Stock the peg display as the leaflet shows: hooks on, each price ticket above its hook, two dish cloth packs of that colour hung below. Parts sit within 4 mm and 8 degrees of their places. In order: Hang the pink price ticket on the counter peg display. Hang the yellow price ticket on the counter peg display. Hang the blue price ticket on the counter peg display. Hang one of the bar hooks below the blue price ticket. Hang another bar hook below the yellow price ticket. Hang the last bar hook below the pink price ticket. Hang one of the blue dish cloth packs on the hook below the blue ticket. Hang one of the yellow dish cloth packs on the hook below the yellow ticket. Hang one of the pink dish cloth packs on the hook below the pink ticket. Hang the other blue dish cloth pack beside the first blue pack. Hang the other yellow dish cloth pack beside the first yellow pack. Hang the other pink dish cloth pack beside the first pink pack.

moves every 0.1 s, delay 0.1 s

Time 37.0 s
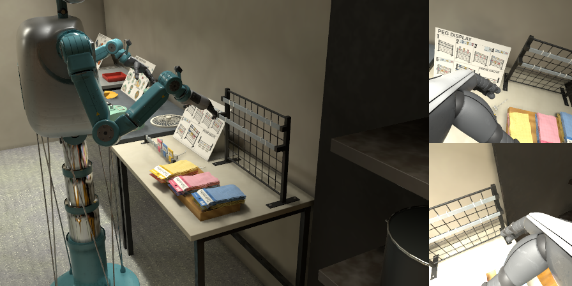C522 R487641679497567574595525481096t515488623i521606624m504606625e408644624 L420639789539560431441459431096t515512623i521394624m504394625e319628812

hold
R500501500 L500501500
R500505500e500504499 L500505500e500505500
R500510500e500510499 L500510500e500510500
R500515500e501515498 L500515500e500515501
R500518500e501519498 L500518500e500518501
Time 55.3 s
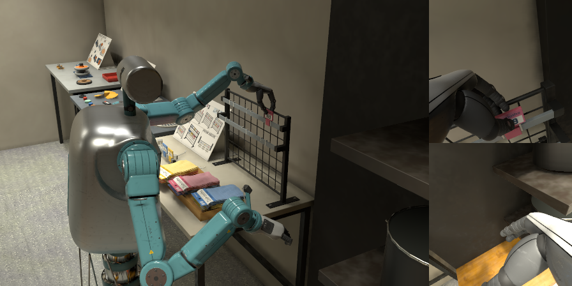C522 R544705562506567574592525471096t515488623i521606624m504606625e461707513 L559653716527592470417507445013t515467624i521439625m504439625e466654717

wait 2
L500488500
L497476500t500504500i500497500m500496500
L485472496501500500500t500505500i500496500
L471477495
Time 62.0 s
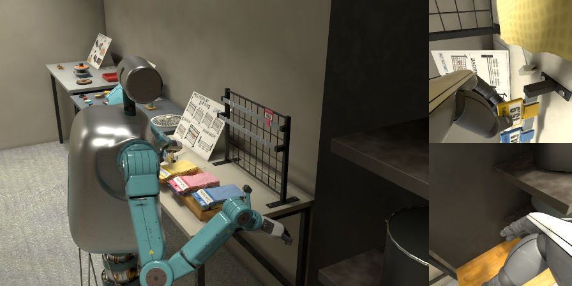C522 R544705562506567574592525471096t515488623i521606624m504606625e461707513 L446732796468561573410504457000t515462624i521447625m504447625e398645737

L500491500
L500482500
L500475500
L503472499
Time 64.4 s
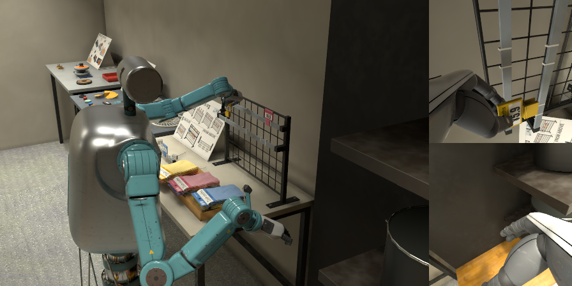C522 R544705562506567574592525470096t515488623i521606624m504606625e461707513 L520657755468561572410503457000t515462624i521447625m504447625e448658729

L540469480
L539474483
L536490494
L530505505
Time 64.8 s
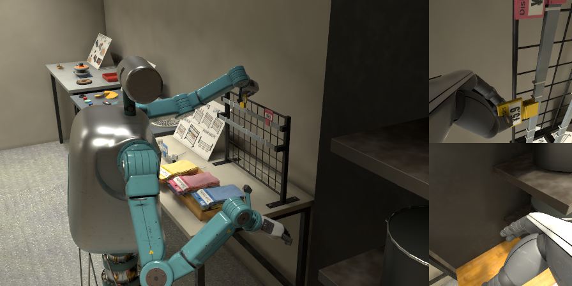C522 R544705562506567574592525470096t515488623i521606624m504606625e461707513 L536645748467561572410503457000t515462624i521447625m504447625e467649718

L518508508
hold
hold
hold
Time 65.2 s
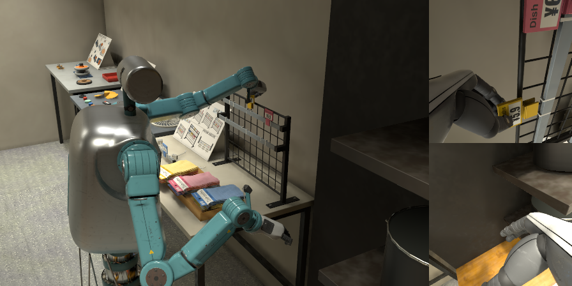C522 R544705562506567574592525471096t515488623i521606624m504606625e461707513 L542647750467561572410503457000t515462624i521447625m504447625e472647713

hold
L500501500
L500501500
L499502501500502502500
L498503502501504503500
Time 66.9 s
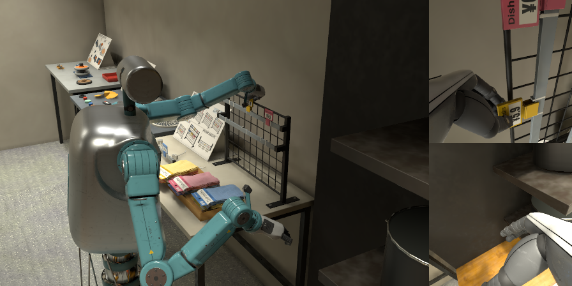C522 R544705562506567574592525471096t515488623i521606624m504606625e461707513 L542651750470560574408502461000t515462624i521447625m504447625e470650715

L500506500t501484494i499510496
L499510500501500499500
L499511500
L500509500t500492497i500505498m500503498
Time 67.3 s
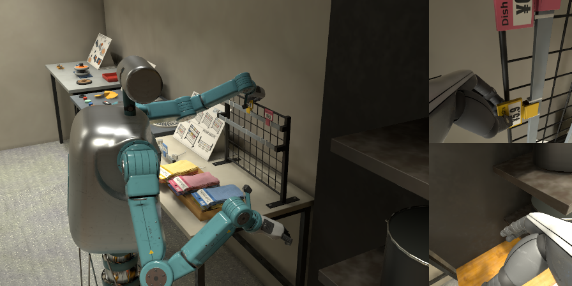C522 R544705562506567574592525471096t515488623i521606624m504606625e461707513 L542653750470560574408502461000t515462623i520447625m504447625e469652715

Lt500500499i500500499m499500500
L500502499t500501500i500499500m500499500
Lt500501500i500498500m500498500
L500501500t500502500i500498500m501497500
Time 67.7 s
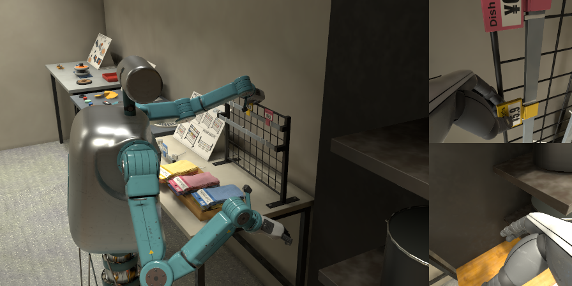C522 R544705562506567574592525471096t515488623i521606624m504606625e461707513 L542655750470560575408503461003t514464623i520446625m504446625e468653716

Lt500502500i500497500m500497500
Lt501503500i500496500
Lt501501500
Li500495501
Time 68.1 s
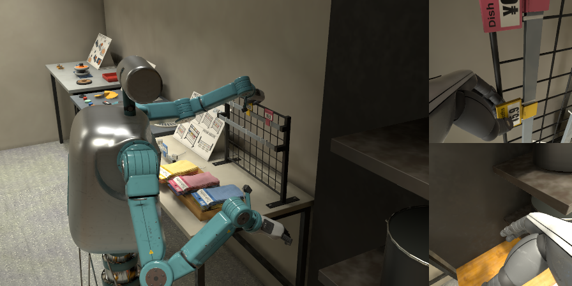C522 R544705562506567574592525471096t515488623i521606624m504606625e461707513 L541656750470560575408503461007t514466623i520445624m504443625e468653716

Lt500498500
Li500495502
Li500494502
hold
Li500494501
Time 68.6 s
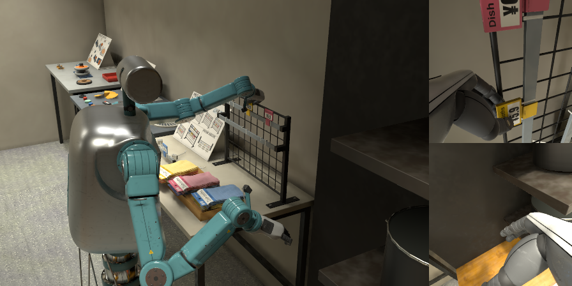C522 R544705562506567574592525471096t515488623i521606624m504606625e461707513 L541655750470560575408503461006t515465623i520444624m504443625e468653716

L501498501
L501487501
L497476500t500503500i500490502m500496500
L482473496t500506501m500492500e492488510
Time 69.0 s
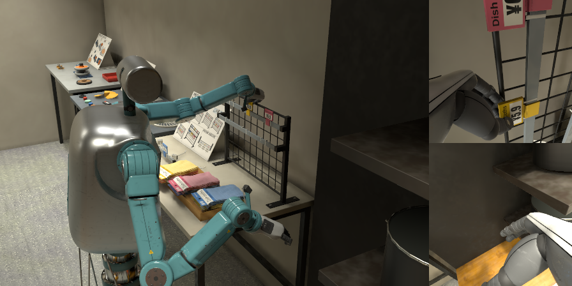C522 R544705562506567574592525471096t515488623i521606624m504606625e461707513 L541653750470560575408503461008t515465623i520440625m504443625e469652716

L466479496500502500500i501497500
L457500508500504499500
L457522519499505500500t500502500
L459535524499505500500t500502500
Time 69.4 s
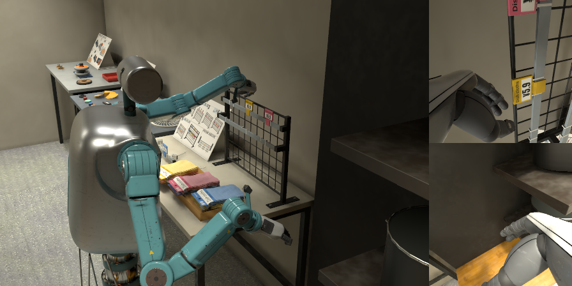C522 R544705562506567574592525471096t515488623i521606624m504606625e461708513 L530646750473560576407504464020t515470624i521435626m504435625e460652723

L465535521499505500500
L479521511
L493507503
hold
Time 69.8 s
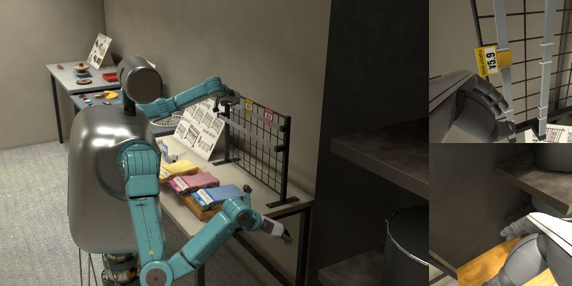C522 R544705562506567574592525471096t515488623i521606624m504606625e461708513 L516659758479560577404503471022t515472624i521435625m504435625e441658732

hold
hold
B499506505
B498518517
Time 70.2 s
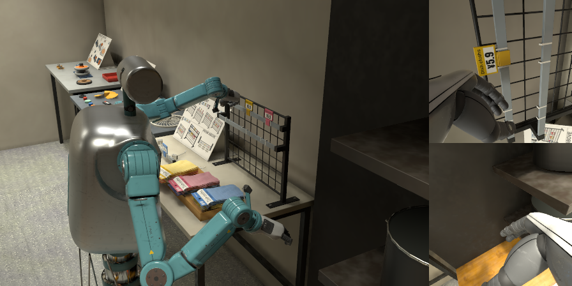C522 R544705562506567574592525471096t515488623i521606624m504606625e461708513 L516659758478561577405503470022t515472624i521435625m504435625e441658732

L499501503 B496533532
B494545544
B493550549
B494547546
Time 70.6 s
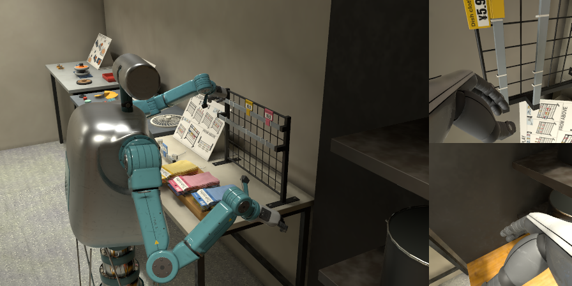C522 R542705586499567574594525479096t515488623i521606624m504606625e464708529 L497659778471560574408503462022t515472624i521435625m504435625e424658746

B495538536
B497523522
hold
hold
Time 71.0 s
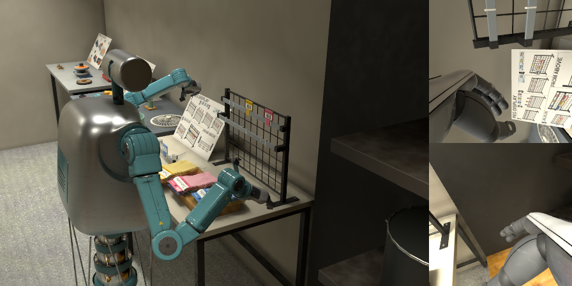C522 R535705616491567573596525489096t515488623i521606624m504606625e464708551 L469659802464561570412503452022t515472624i521435625m504435625e400658761

hold
hold
hold
hold
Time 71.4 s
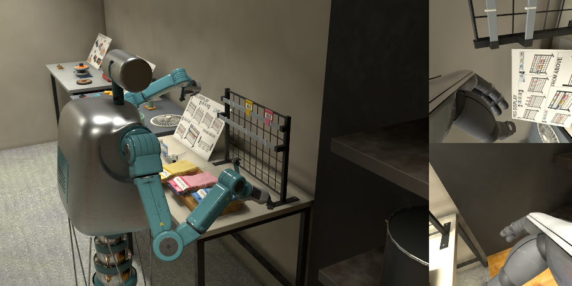C522 R536705615491567574596525489096t515488623i521606624m504606625e464708550 L470659801463561571412503452022t515472624i521435625m504435625e401659761

hold
L489521504500501500500
L477541508
L471551510500501500500
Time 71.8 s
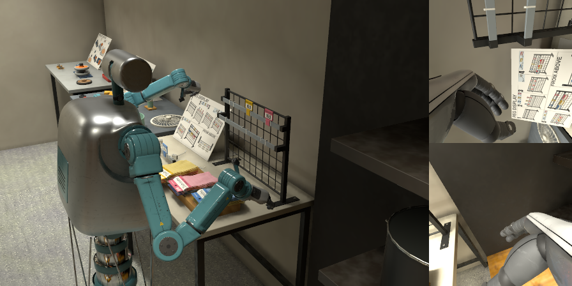C522 R536705615491567574596525489096t515488623i521606624m504606625e464708550 L468662802464561571412503452022t515472624i521435625m504435625e398659761

L472550509500502500500
L472550509499502500500
L472550510499502499500
L472550510
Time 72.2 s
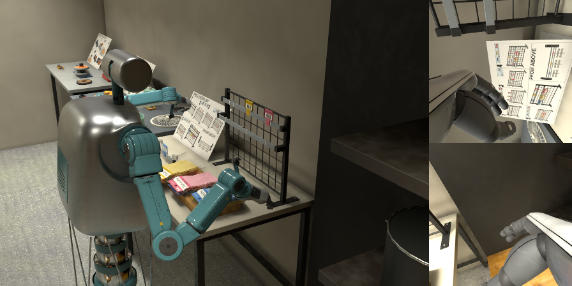C522 R536705615491567574596525490096t515488623i521606624m504606625e464708550 L456683806465560572411503454022t515472624i521435625m504435625e379661761

L472550509500501500500
L472550509500502500500
L474550509
L479548507499501500500
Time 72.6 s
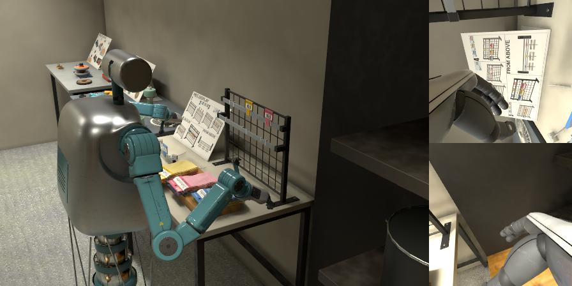C522 R536705615491567574596525490096t515488623i521606624m504606625e464708550 L444704810467561572410504456022t515472624i521435625m504435625e368657759

L485544505499501500500
L493527502
L498510500
L500501500
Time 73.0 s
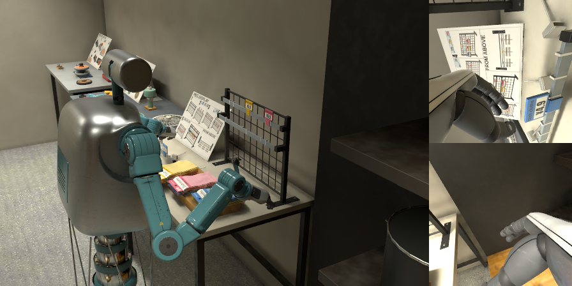C522 R536705615491567574596525490096t515488623i521606624m504606625e464708550 L438721812468561572410504458022t515472624i521435625m504435625e366660758

hold
hold
L500508501e502502500
L499516501e504508499
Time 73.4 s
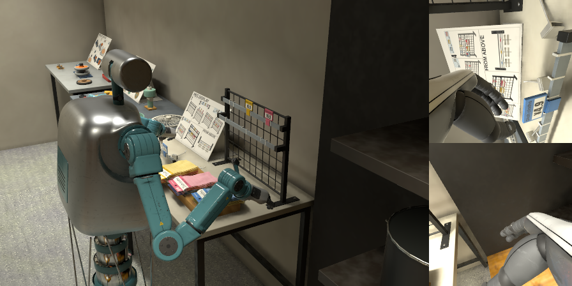C522 R536705615491567574596525490096t515488623i521606624m504606625e464708550 L438722812468561572410504458022t515472624i521435625m504435625e366660757

L500518501e504510498
L500516500e504510498
L500514500e503509498
L500513500e502508498
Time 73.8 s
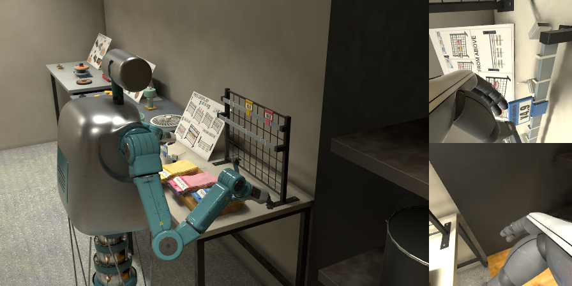C522 R536705615491567574596525490096t515488623i521606624m504606625e464707550 L438729812468561572410504457022t515472624i521435625m504435625e368664757

L500508500
hold
hold
Lt500497500i500503500m500502500
Lt500495500i500505500m500505500
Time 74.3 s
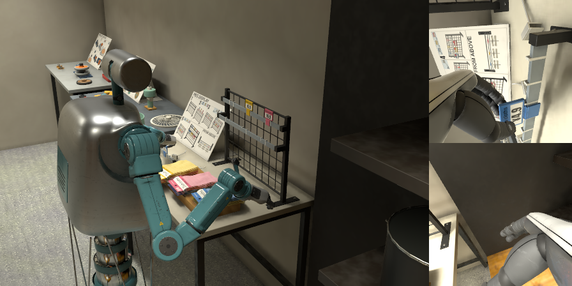C522 R536705615491567574596525490096t515488623i521606624m504606625e464707550 L438732812468561572410504457022t515472624i521435625m504435625e368666756

Lt500495500i500505500
L500501500t500495500i500505500m500505500
Lt500496500i500505500m500505500
Lt500496500i500505500m500505500
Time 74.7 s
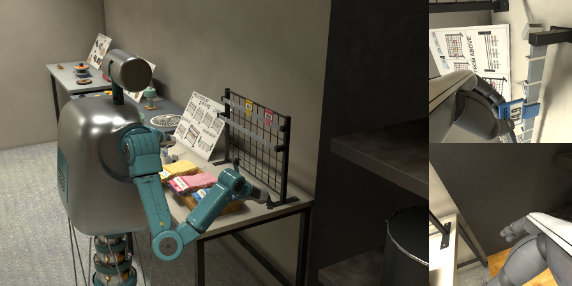C522 R536705615491567574596525490096t515488623i521606624m504606625e464707550 L438732812468561572410504457011t515466624i521441626m504440625e368666756

Lt500496500i500506500m500505500
Lt500496500i500506500m500505500
Li500505500m500505500
Lt500497499i500503499m500500499
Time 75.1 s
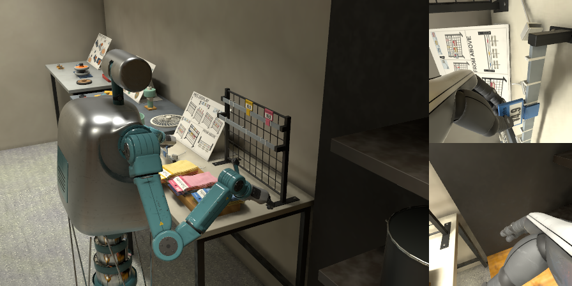C522 R536705615491567574596525490096t515488623i521606624m504606625e464707550 L438732812468561572410504458002t515463625i521446626m504446626e368666756

Lt501491496i499505497m500501498
Lt502486495i499508496m500502498
Lt502485494i499507496
Lt502485495i500506496
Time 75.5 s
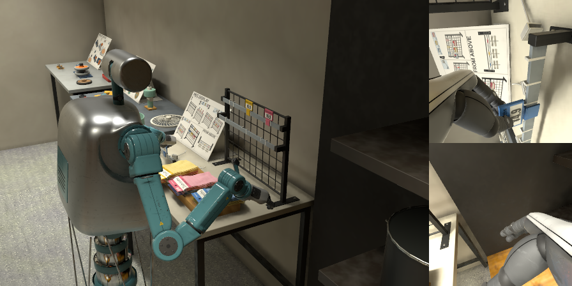C522 R536705615491567574596525489096t515488623i521606624m504606625e464707550 L438732812468561572410504457001t515463624i521449626m504447624e368666756

Lt502486495
Li500508496m500503498
Lt501488496
hold
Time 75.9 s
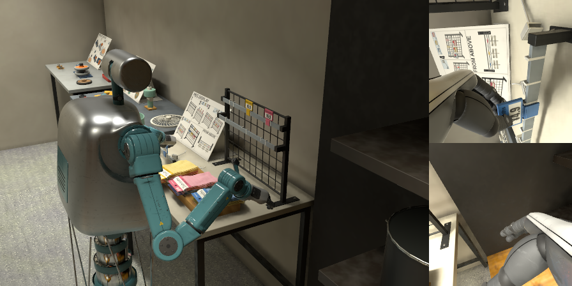C522 R536705615491567574596525490096t515488623i521606624m504606625e464707550 L438732812468561572410504457000t515461624i521446625m504446625e368666756

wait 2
L501499500
hold
L501500499
hold
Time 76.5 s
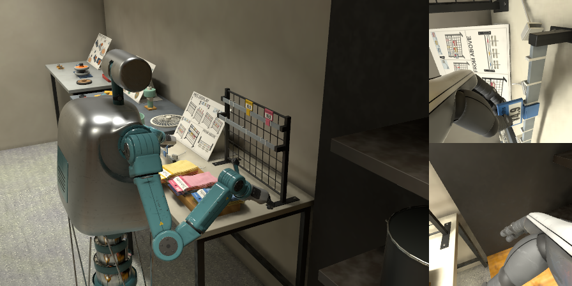C522 R536705615491567574596525490096t515488623i521606624m504606625e464707550 L438732812468561572410504457000t515461624i522447625m504446624e368666756

hold
L500500500
L500495500
L500487500
